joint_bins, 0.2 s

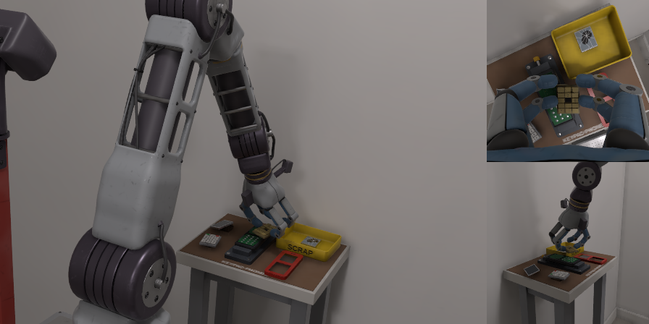R joints 0 16 128 -31 15 140, 812 -37 54, 39 -14 -91, -36 -93 -2, 23, tips 18 -21 129, 18 19 128, -18 24 130, -18 -24 130. Torso joints 338. Camera -424 -529 678, 85 40 -34, 45 -89 8

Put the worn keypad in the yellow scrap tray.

139 129 128 163 111 65 45 128 128 129 128 129 129 128 130 130 128 126 130 128
